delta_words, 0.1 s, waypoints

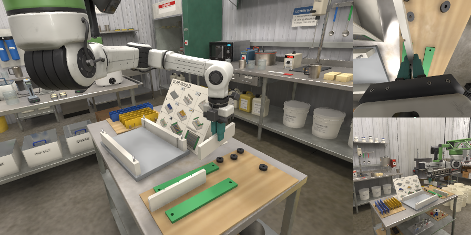R 126 365 654, 0 100 0, 72 0 -69, 11. Base. Camera 526, -3 39 92, 100 7 0

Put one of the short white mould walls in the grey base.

R left 105 up 7 away 27 ccw 34 close 11 B500500500
